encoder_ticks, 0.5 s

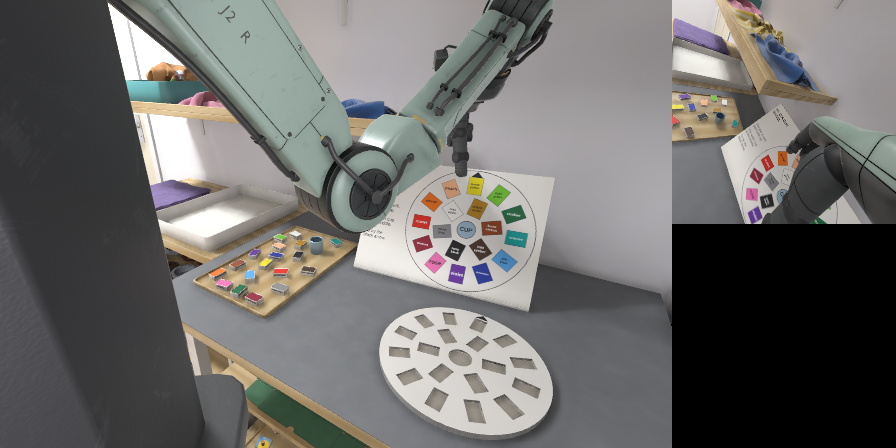R joints 63 31 100 34 -108 -45, 438 -450 326, 0 0 -100, 100 0 0, 81, tips 20 -13 147, 20 121 150, 8 53 90, -13 48 80. Torso joints 775. Base. Camera -204 -163 484, 91 -10 -40, -11 -99 0
2767,2401,3183,2440,814,1532,81,20,-13,147,20,121,150,8,53,90,-13,48,80,775,0,0,2048

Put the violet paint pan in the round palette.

2733,2317,3313,2377,827,1661,66,20,-1,149,19,110,150,8,53,89,-13,48,81,775,0,0,2048
